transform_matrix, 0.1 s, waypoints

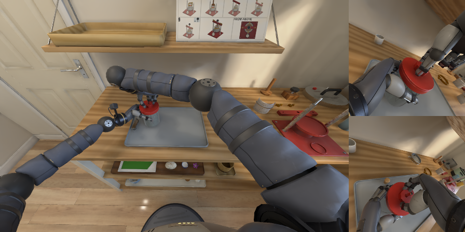R 614 56 153, 0 0 -100, 57 -82 0, 33, tips 13 21 124, 26 69 125, 6 71 125, -9 41 57, -21 41 52. L 615 59 86, 0 -94 -34, -100 0 0, 89, tips 14 7 124, 21 -97 126, 4 -97 126, -12 -96 123, -28 -93 108. Camera 130 -10 550, 68 -10 -72, -15 -99 0
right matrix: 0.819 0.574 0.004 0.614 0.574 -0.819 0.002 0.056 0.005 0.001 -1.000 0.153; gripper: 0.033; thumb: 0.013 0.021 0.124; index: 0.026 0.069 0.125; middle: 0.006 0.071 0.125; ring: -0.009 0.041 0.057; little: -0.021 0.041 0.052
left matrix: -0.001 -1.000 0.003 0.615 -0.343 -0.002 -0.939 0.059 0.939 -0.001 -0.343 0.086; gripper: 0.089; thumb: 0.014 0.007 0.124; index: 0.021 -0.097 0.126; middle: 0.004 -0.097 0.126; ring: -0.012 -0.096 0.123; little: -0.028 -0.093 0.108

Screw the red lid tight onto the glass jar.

right matrix: 0.784 0.621 0.004 0.614 0.621 -0.784 0.003 0.054 0.005 0.000 -1.000 0.155; gripper: 0.041; thumb: 0.013 0.018 0.124; index: 0.025 0.073 0.126; middle: 0.006 0.075 0.125; ring: -0.009 0.041 0.058
left matrix: 0.005 -1.000 0.006 0.616 -0.346 -0.007 -0.938 0.058 0.938 0.003 -0.346 0.086; gripper: 0.074; thumb: 0.013 -0.024 0.127; index: 0.020 -0.083 0.128; middle: 0.004 -0.081 0.125; ring: -0.012 -0.090 0.123
